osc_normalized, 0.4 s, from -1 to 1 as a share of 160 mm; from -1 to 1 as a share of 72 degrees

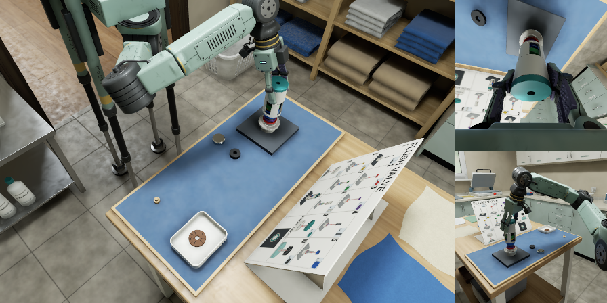R 653 185 187, 31 14 -94, -40 92 0, 56. Base. Camera 1074 -384 804, -44 41 -80, 64 77 5

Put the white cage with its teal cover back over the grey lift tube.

[-0.001, -0.004, -0.198, 0.000, 0.000, 0.000, 0.21, 0.000, 0.000, 0.000]
